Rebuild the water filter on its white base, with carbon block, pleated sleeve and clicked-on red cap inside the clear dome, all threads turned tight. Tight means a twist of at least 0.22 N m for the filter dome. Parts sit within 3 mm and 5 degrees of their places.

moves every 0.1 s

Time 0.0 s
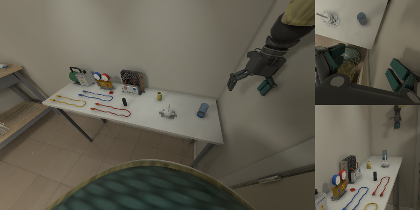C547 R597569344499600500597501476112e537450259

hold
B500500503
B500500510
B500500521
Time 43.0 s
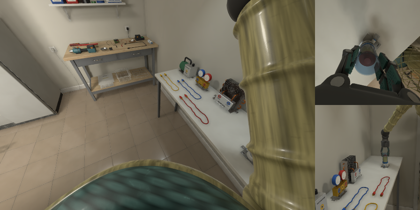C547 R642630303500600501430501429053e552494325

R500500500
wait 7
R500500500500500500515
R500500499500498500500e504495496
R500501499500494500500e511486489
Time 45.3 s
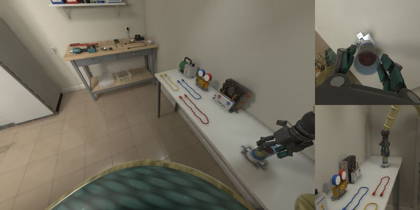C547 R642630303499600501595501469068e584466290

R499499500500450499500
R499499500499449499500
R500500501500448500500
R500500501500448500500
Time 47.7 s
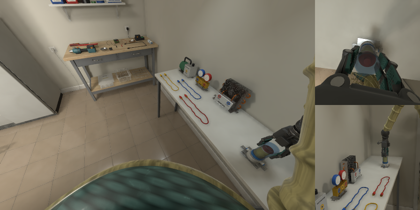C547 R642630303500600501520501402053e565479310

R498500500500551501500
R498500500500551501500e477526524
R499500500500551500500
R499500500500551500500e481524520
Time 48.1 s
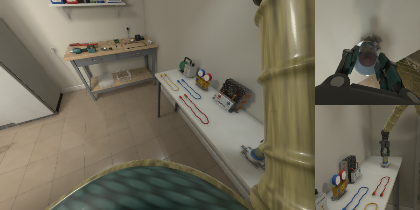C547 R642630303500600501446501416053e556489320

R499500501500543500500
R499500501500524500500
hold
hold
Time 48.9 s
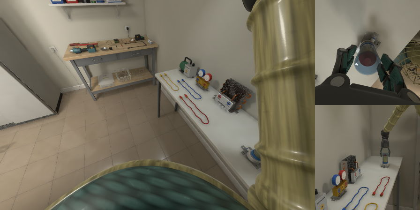C547 R642630303500600501426500432068e557488320

R500500499500455500500
R500500501500451499500e522477477
R499499500500449499500
R499499499500448500500e526477472
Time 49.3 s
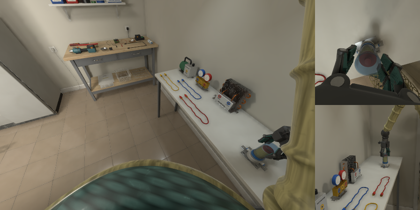C547 R642631303500600501490501400068e567478309

R500499499500448500500
R500500500499447500500
R500500501499450500500e528483471
R500500501500453500500e524487475
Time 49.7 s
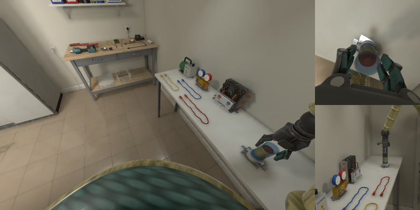C547 R642631303500600501564501423068e579469296

R499499500500453500500e521489477
R499499500500451499500e523489475
R500500500500449499500
R500500500500449500500e527492472
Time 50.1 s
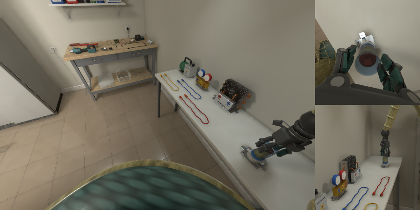C547 R642631303500600501599500488068e591465285

R500500500500449500500
R499499500500448500500e523495475
R499499501500448500500
R499500500500449499500
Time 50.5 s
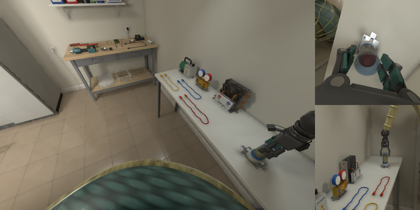C546 R642631303499600501578500563068e601462274

R500500500500456499480
R500500500500475500500
R499499500500499500500
R499499500500526500500e487500512
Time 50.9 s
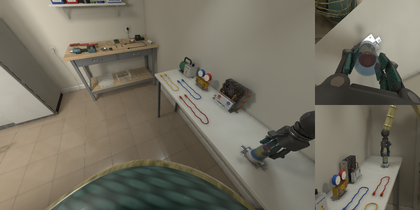C546 R642631303500600501549499587054e606462269

R500499501500544500500
R499499500500550500500
R499499500500551500494e475503526
R500499500500551500500
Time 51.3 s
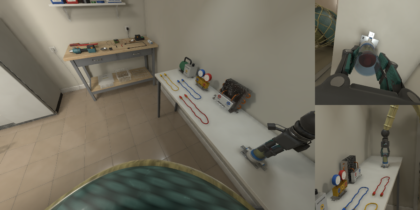C546 R642631303500600502594500534054e597463278

R499499500499550501500
R499499500499550501500e471509530
R499500499500550501500
R499500499500550500500e470513532
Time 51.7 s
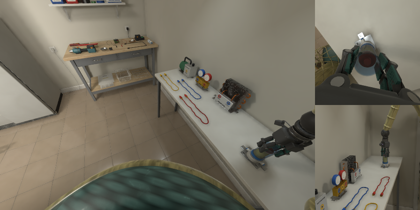C547 R642631303500600501591501459054e587466289

R499500499500551501500
R499500500499550501500
R499500500499550501500e466522536
R499500500500550500500
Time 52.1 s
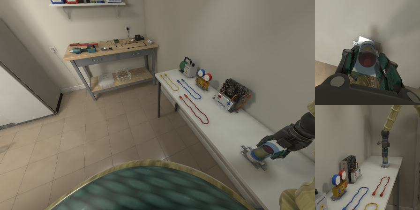C546 R642631303499600501536502407054e573473303

R499500500500550500500e469524532
R499500500500550500500
R499500500499550500500
R499500500500550500500e476525525
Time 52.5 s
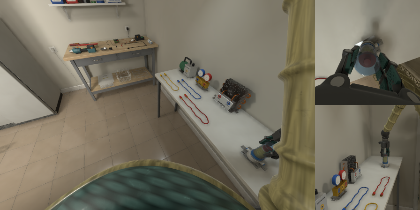C547 R642631303500600502462501408054e561483315

R499500500500550501500
R499500501500550500500e481523520
R499500501500543500500
R499499501500522500500
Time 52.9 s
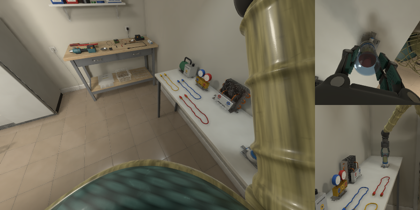C546 R642631303500600501410501457054e553493324

R499499501500506500500
hold
hold
R499500500500500500500
hold
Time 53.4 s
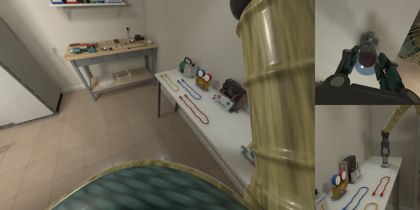C546 R642631303500600501407500462054e553494324

hold
hold
R499500501500497500514e504494496
R499499501500492500500e511485488
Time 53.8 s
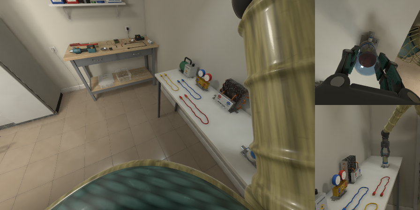C547 R642631303500600501408501460058e553493324

R499499501500478500500e519475479
R500500499500464500500
R500500499500455500500
R500500499499450500500e522478476
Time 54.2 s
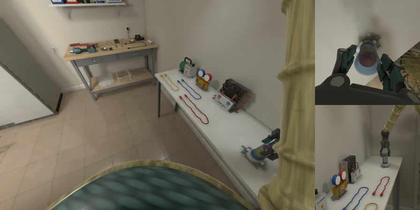C546 R642631303500600501444501417068e562482314

R500499500499448500500
R499499500500448500500e527477472
R499499500500448500500
R500500500500448500500
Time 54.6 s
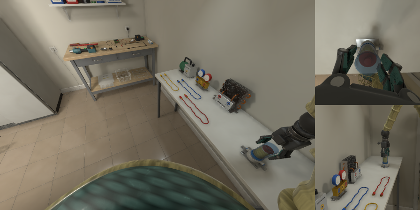C546 R642631303500600501521501402068e574473302

R500500500500450500500e529483469
R500499500500452499500e521488476
R499499500500453499500
R499499500500451500500e525490475
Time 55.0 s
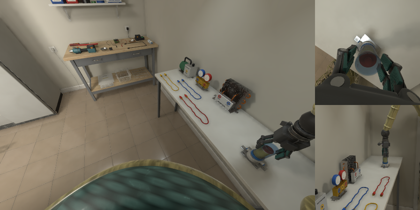C547 R642631303500600501582501442068e586466290

R500500500500449500500
R500500500500449499500
R499500500500448499500
R499500500500448500500
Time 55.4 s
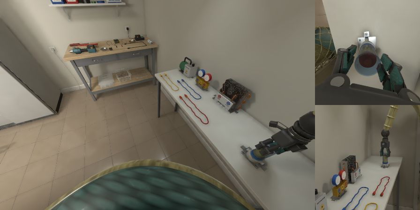C547 R642631303500600501598500518068e598463278

R500500500500449500500e521498478
R500500500500449499500
R499499501500456499480
R499499500500474499500
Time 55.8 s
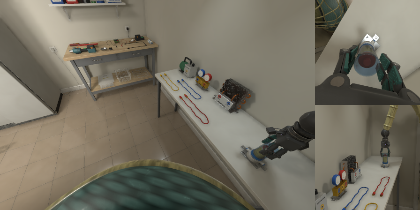C546 R642631303500600501564499577054e606462269

R500500500500499500500
R500500500500526500500
R500500500500545500500
R500500500500552500500
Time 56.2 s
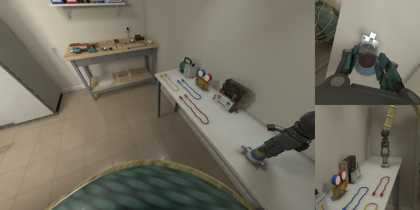C547 R642631303500600502590500543054e603462272

R500500499500552500500e475503527
R500500499499551501500
R499500499499551501500
R499500499499551501500
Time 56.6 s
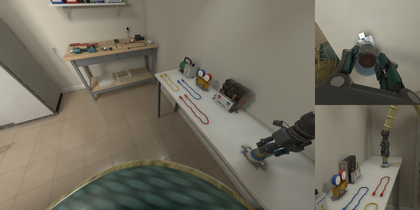C547 R642631303500600502594500467054e594464282

R499500498499550501500
R498500499499550501500e469513534
R498500499500551501500
R498500499500551501500e467519536
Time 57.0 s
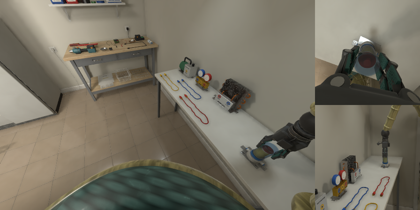C547 R642631303500600502545501411054e581468295

R498500499500551501500
R497500499500551501500
R497500500500551501500e469525533
R497500500500551501500
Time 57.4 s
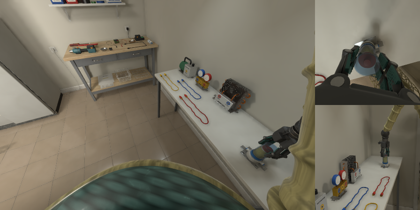C546 R642631303500600502470501405054e568477309

R497500501500551501500
R498500501500550501500e475526526
R498500501500551501500
R498500502500551500500
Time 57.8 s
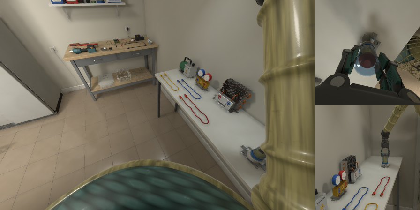C547 R642631303500600501412501453054e558488319

R498500502500542500500e483520517
R498500502500522500500
hold
hold
